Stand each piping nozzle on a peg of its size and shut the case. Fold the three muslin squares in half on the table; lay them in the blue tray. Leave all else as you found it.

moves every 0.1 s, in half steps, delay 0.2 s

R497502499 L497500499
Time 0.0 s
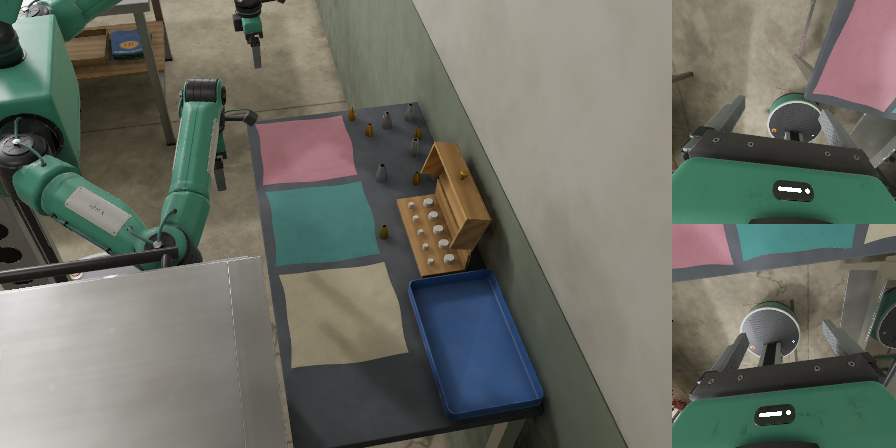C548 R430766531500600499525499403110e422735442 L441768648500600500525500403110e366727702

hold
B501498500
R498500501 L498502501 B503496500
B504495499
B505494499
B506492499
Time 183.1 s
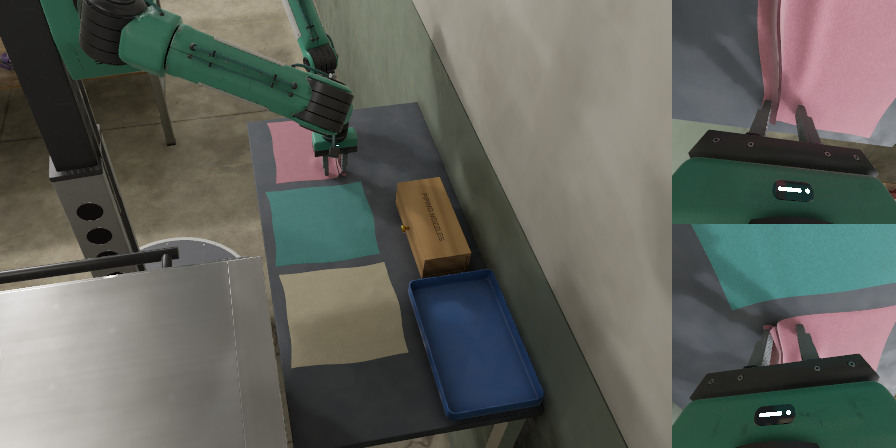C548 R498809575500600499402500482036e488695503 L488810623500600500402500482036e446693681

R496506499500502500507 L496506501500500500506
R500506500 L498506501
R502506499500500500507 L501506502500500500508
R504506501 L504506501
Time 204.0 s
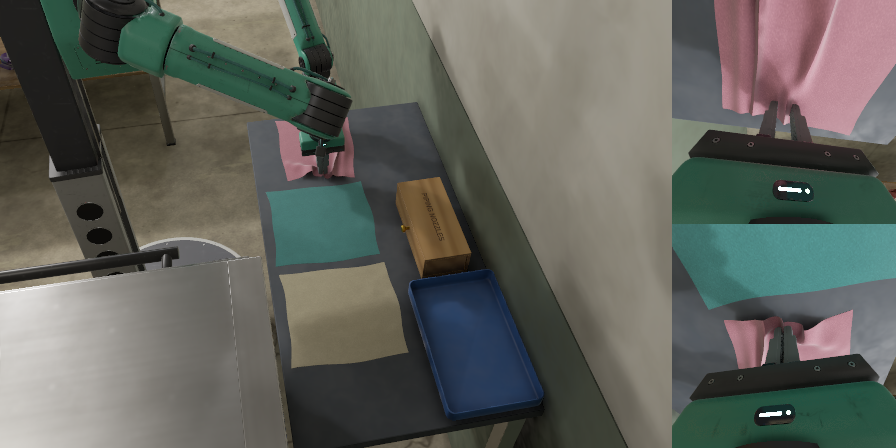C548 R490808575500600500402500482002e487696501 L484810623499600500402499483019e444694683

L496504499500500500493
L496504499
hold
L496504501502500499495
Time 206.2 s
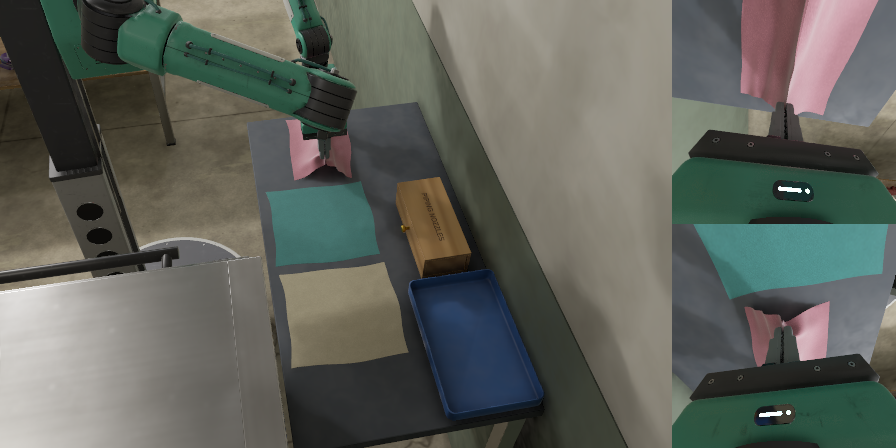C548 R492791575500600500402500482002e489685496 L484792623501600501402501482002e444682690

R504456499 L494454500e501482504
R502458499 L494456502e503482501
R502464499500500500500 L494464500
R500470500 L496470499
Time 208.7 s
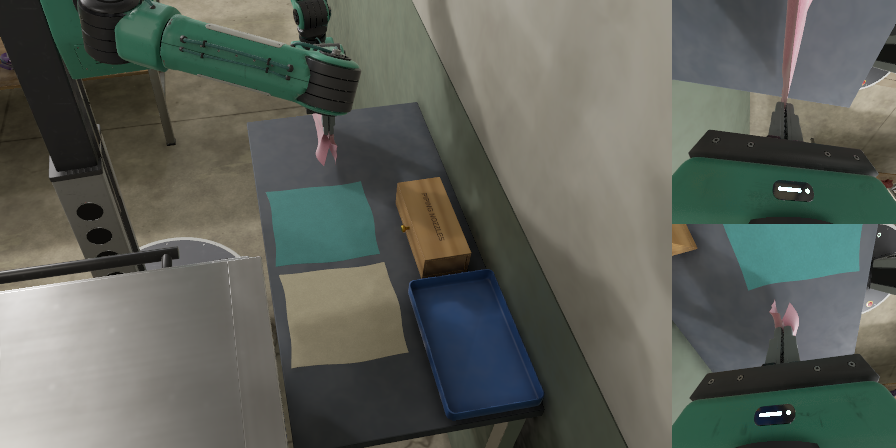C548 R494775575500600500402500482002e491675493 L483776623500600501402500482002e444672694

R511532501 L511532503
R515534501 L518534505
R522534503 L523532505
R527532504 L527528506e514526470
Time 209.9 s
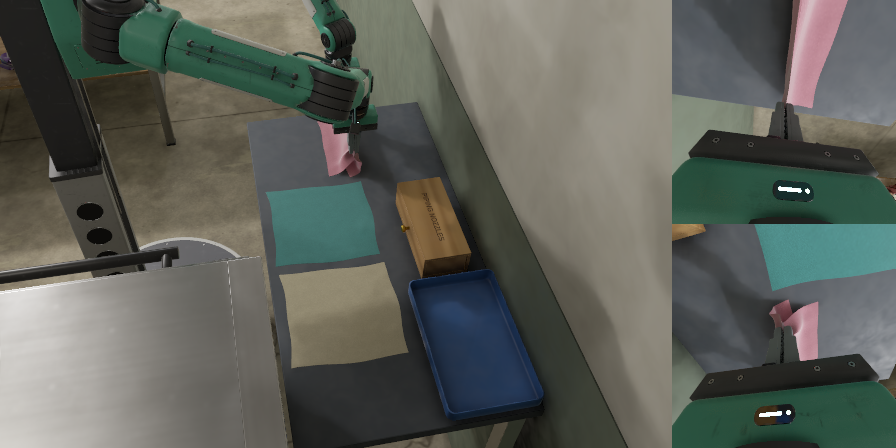C548 R512794578500600500402500482002e490687502 L501795627500600500402500482002e447686684

R530526503 L529526505
R528526503 L532526507e511536450
R530526503 L530526507
R528526503 L528524508
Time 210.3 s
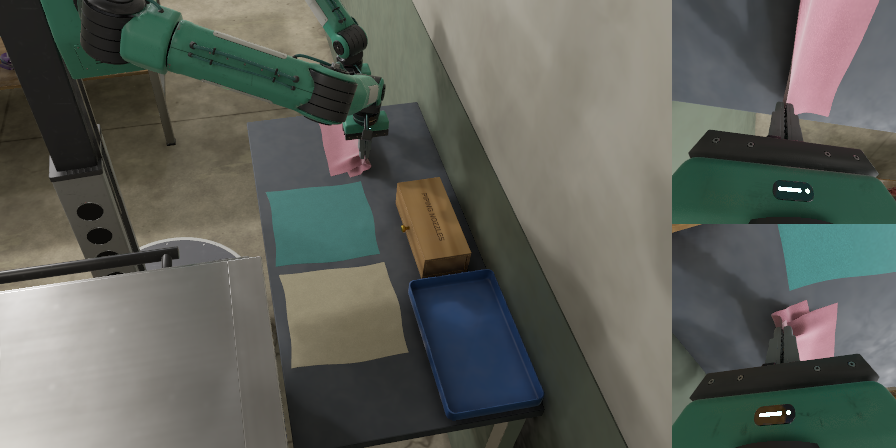C548 R520801580500600501402500482002e489691506 L510802628500600500402499482002e448691678

R527524504 L527520506
R524520503 L523518507
R521516501497500499500 L521514506
R517510501 L514508506
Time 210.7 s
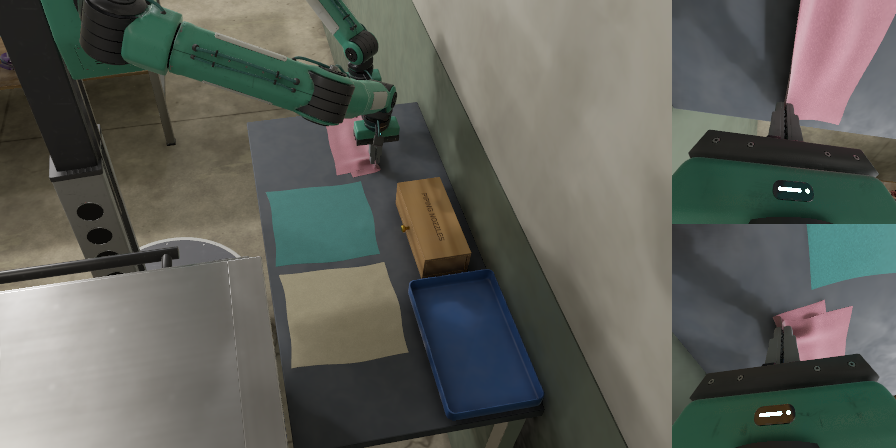C548 R527806581500600501402500482002e488696511 L516807629499600500402499482002e449696672

R513506500 L510504505
R508504499 L508502504
R504502499 L503502503
L499500503
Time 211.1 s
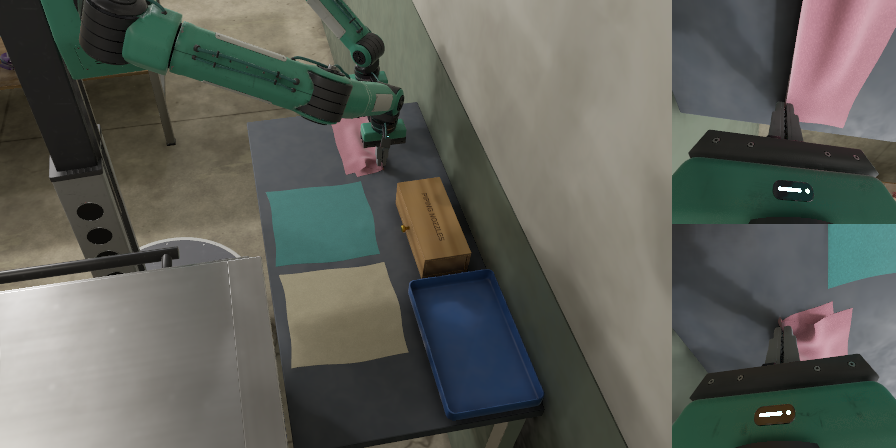C548 R530807582500600500402500482002e487698515 L519808630500600499402499482002e450698669

R497500499
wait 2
R497500497500500500520 L494498502502502499520
hold
L494498502502500499500
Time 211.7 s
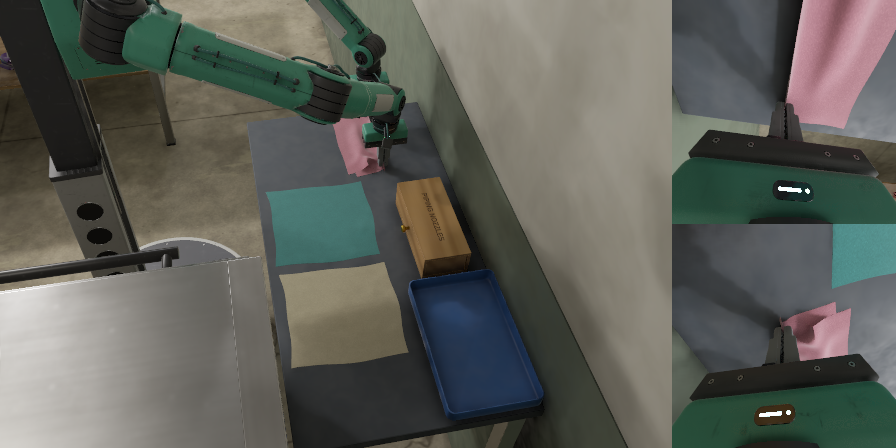C548 R530807582500600500402500482002e487698515 L520808630500600500402500482004e450699668

hold
R494498502
hold
hold
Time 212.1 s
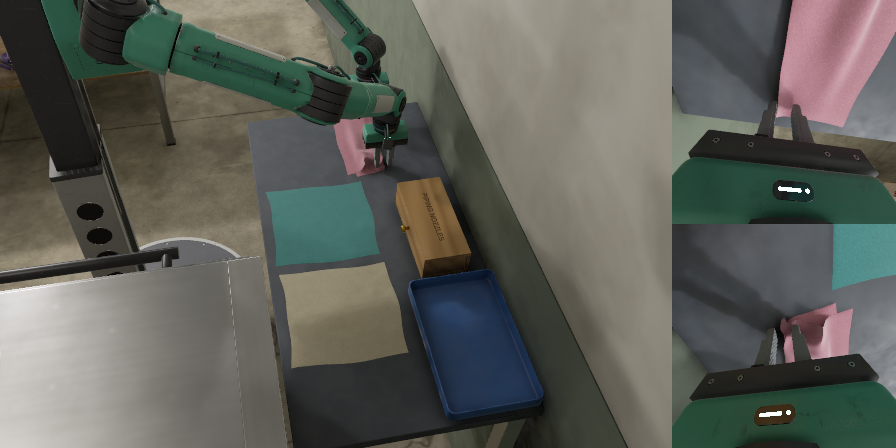C548 R531807581499600500402500482022e487698515 L520808630500600500402500482022e450698668

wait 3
R498498501 L498498501
hold
R496498499
hold
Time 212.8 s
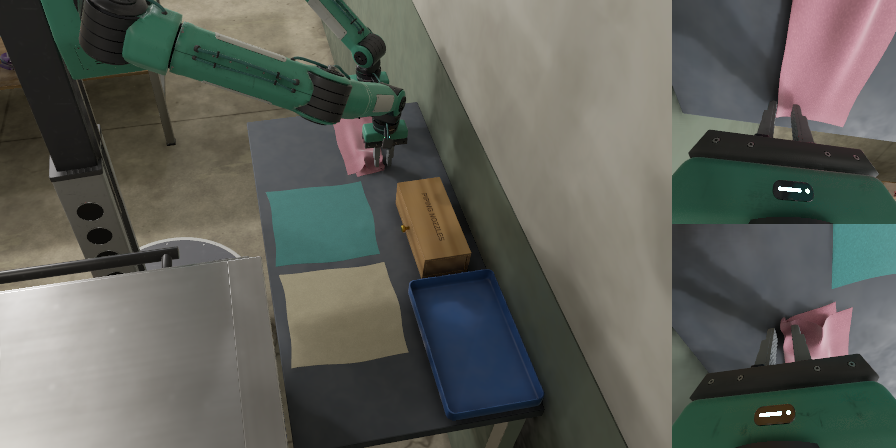C548 R530807582499600500402500482022e487698515 L520808630500600500402500482022e450699668

hold
R497496499
R497492499499500498503
R496486501
R494482502
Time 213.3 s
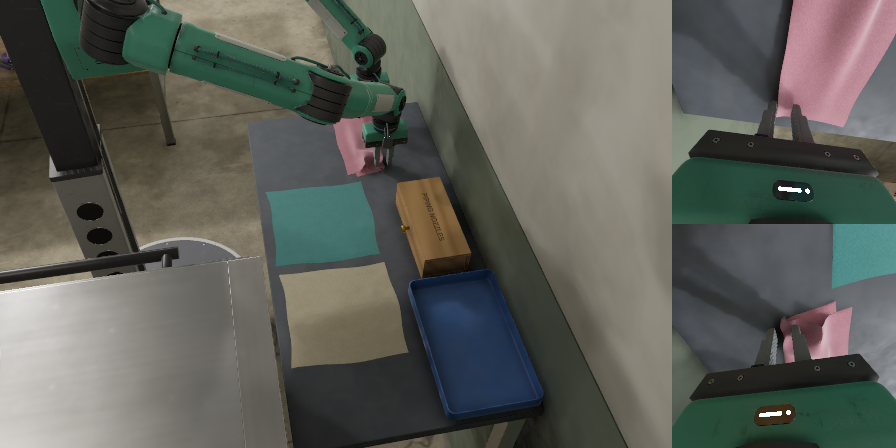C548 R531806582500600500402500482025e487698515 L520808630500600500402500482022e450699668

R496480501500500500503
R498478501500500500504
R497478503
R496484501
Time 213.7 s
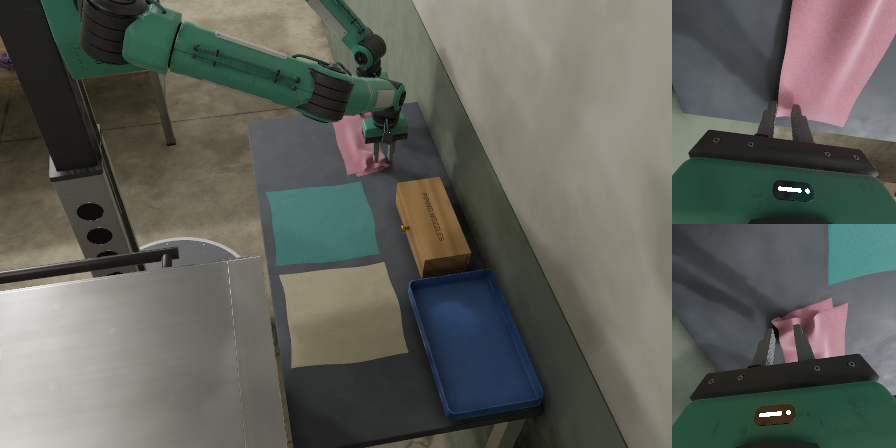C548 R530802582500600501402500482029e488695513 L520808630500600500402500482022e450699668

R496490501
R496492501
hold
hold
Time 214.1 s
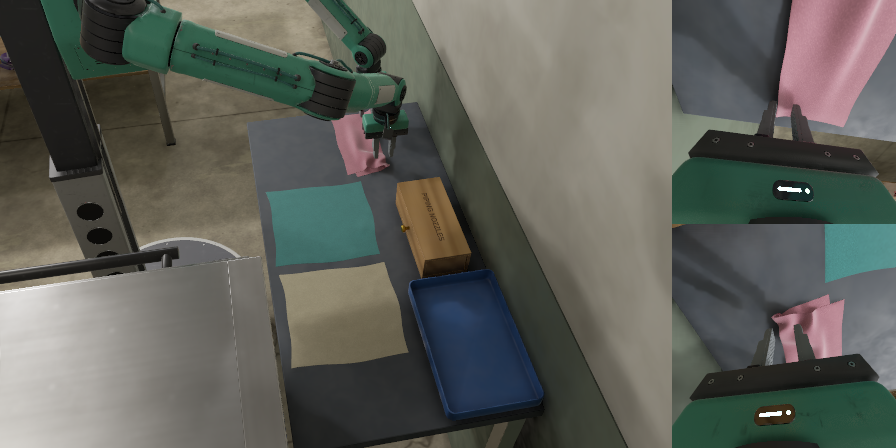C548 R530800583500600500402500482029e489694513 L520808630500600500402500482022e450699668

hold
R496500501499500498503
R497500505499500498505
R499502511 L496498501
R498504513498500501504 L497498503502500499503
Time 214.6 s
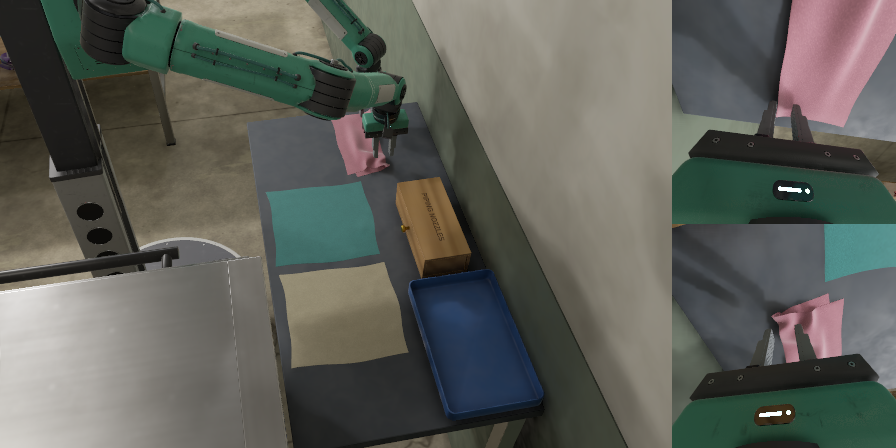C548 R530800583500600500402500483034e489694513 L520808630500600500402500482022e450699668

R499510515 L497498503
R498514513 L497498503
R496518508
R496520501
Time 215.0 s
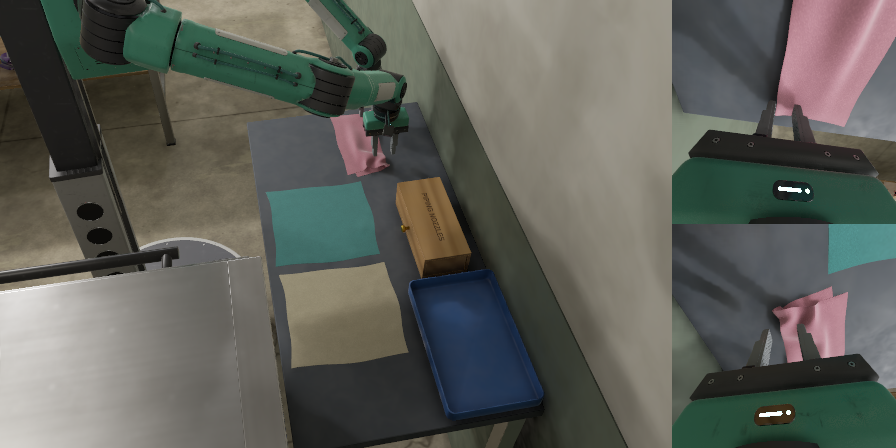C548 R531802587500600500402500483038e488696518 L520808631500600501402500482025e450699668

R496518499
R496514499
R497508497
R497504497
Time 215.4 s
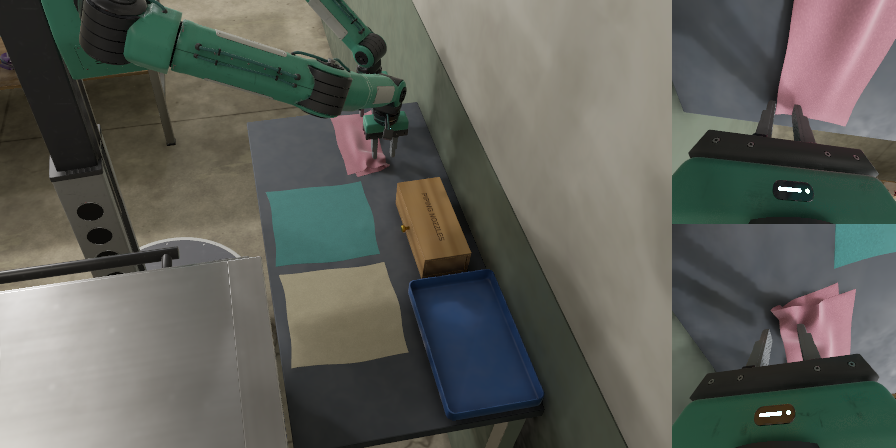C548 R531806587500600500402500482038e487699520 L520808631500600501402500482025e450699668

hold
R496500499
hold
hold
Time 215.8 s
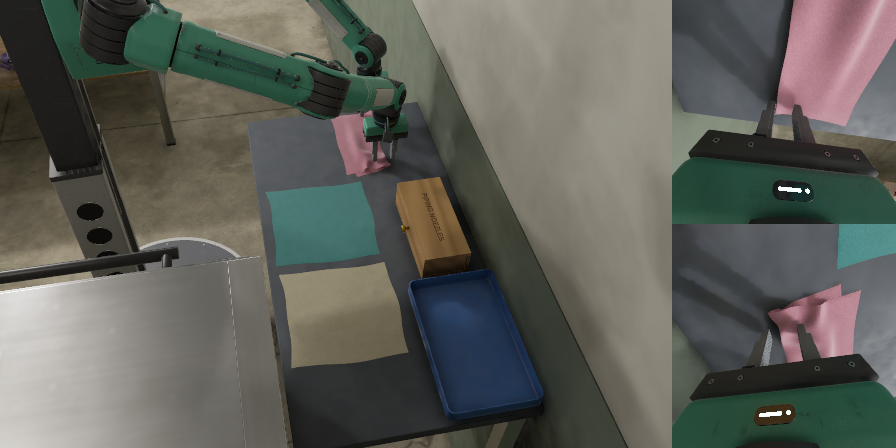C548 R531807587500600500402500483038e487699520 L520808631500600501402500482025e450699668

R496498499500500500482 L496498499499500498495
hold
hold
hold
R497498497499498498490 L496498499502500499480
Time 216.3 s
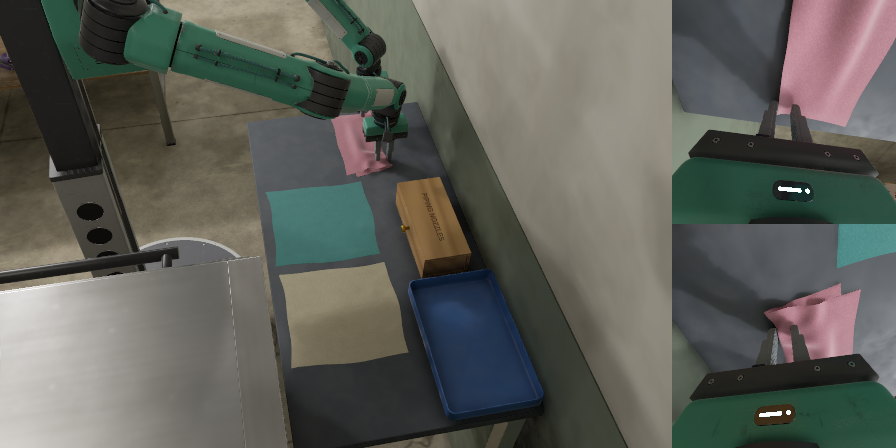C548 R531807587500600500402499483020e486699520 L520808631500600500402500482020e450699668

R497498497499498498490
R497498499500500500495 L496496499500500500500
R496498499500500500495
hold
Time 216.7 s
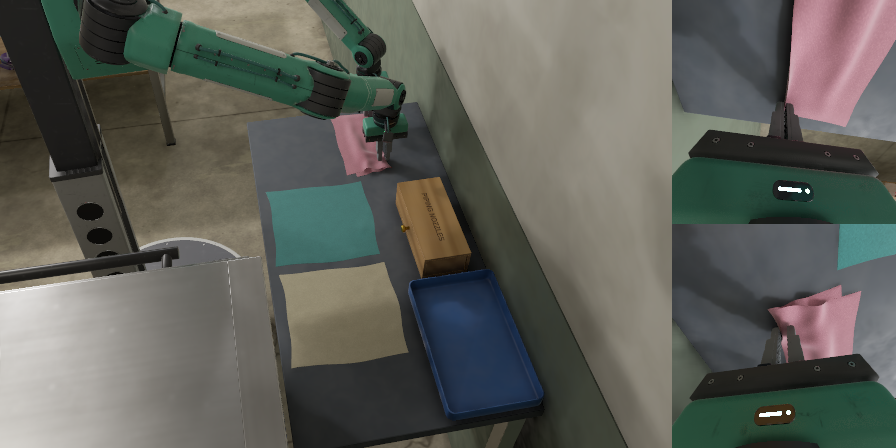C548 R531807587500600500402500482002e487699520 L520808631500600500402500482002e450699668

hold
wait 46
R496496499 L494494500
R493492498 L492490501
R491484497 L491484499
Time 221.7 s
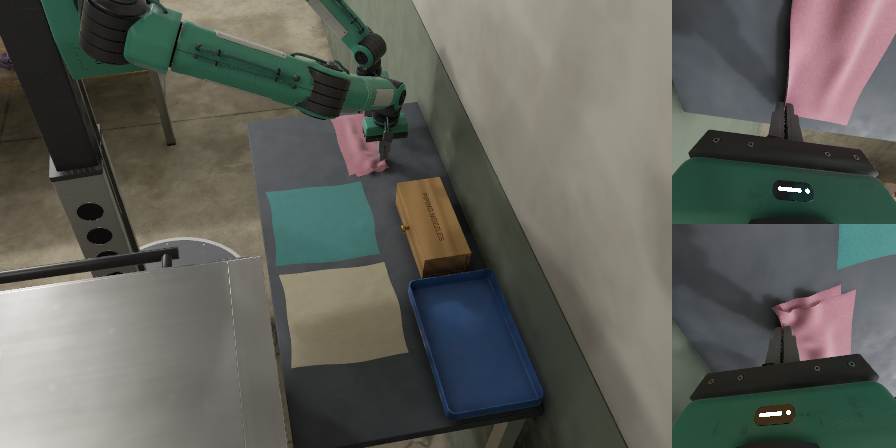C548 R531807587500600500402500482002e487699520 L520808631500600500402500482002e450698669

R489478497 L487478498
R482470497 L482472495
R475466495e504486507 L475468495e505490496
R469464495 L469466495e503484503
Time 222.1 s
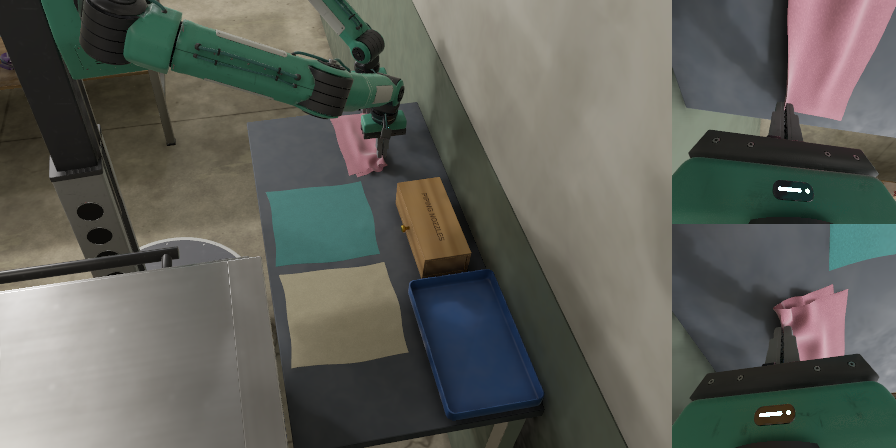C548 R528801586500600500402500482002e488695516 L517803630500600501402500482002e449695673

R465462496 L466462492e501486508
R464464493 L462464493e497488511
R465462495 L462464493e499488509
R462464493500500500500 L465464495e497490509
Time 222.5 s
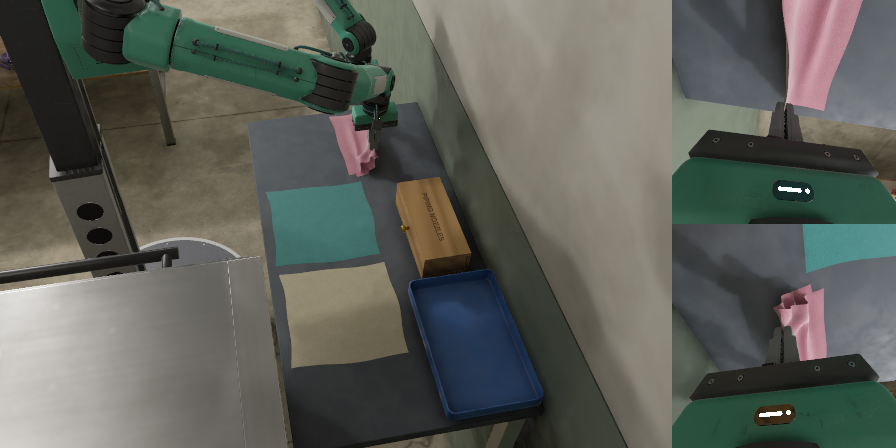C548 R522794585500600500402500482002e490688511 L511796629501600501402501482002e449687680

R462464493 L464464493e497488509
R462464491 L462464493e500488506
R462462493 L464464493e498488507
R464466493 L465466495499500503500e498490507
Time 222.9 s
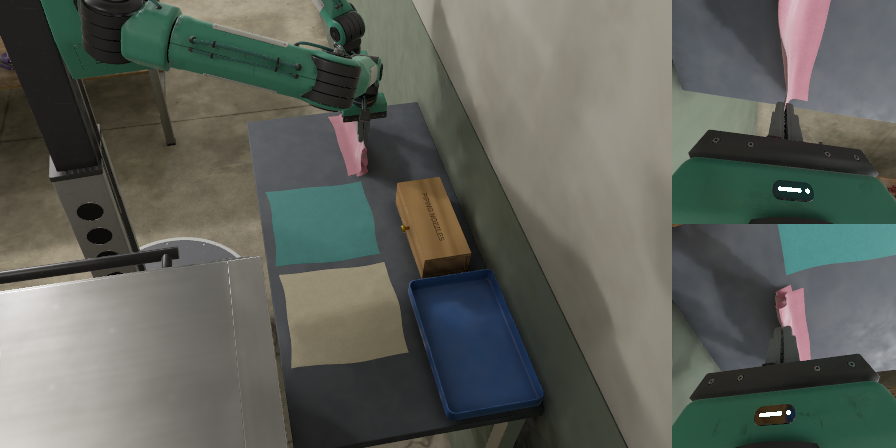C548 R513785584500600500402500482002e491682505 L503786628501600501402501482002e447680685

R465468495 L467468494
R469472495 L469472495
R475474495 L473474494
R478482497 L478480497
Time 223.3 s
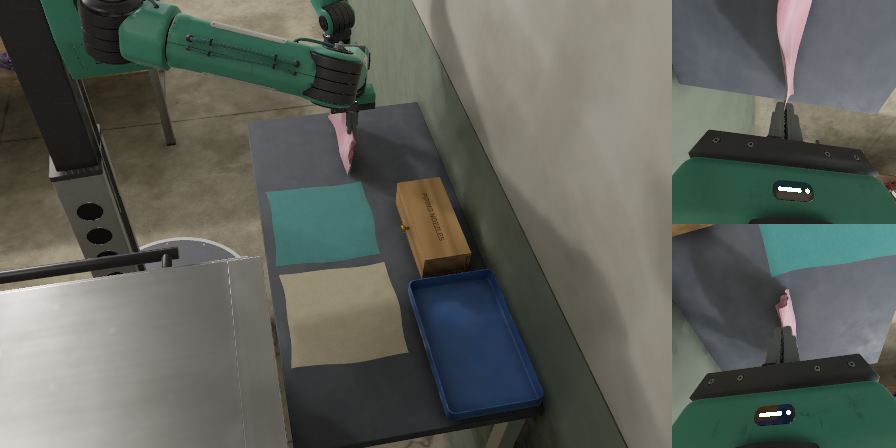C548 R507779582500600500402500482002e492677501 L497780627500600500402500482002e446675690

R482486497 L482486497
R487490498 L489490497
R491494499 L493494498
R493498498 L493498498
